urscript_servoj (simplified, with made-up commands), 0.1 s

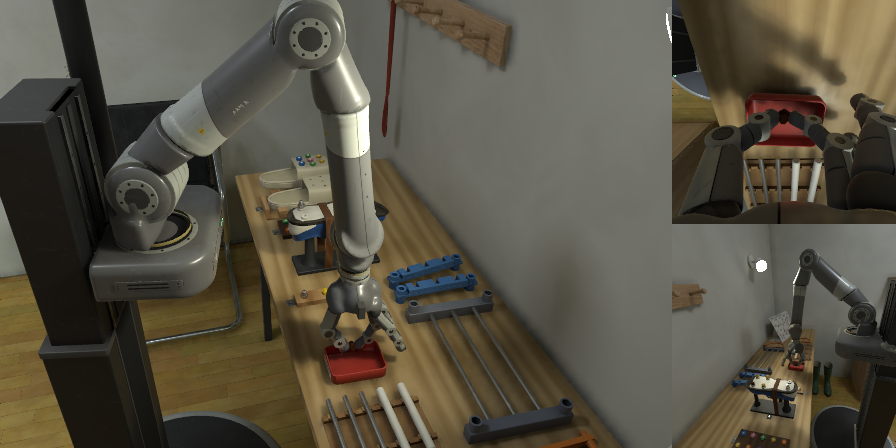R joints 6 41 4 132 -27 8 12, 429 -11 54, 0 0 -100, 99 14 0, 10, tips 0 -18 176, 30 95 176, 0 16 178, -30 101 174. Torso joints 825. Base. Camera 305 -910 937, 8 84 -54, 100 -8 2
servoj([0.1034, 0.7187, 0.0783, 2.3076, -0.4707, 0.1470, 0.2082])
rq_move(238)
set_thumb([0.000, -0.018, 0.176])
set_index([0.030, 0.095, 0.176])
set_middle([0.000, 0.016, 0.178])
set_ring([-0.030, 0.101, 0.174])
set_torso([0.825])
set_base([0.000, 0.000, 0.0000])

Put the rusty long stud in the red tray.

servoj([0.0809, 0.7646, 0.0542, 2.2923, -0.4635, 0.1073, 0.2250])
rq_move(255)
set_thumb([0.000, -0.004, 0.170])
set_middle([0.000, -0.004, 0.169])
set_base([0.000, 0.000, 0.0005])
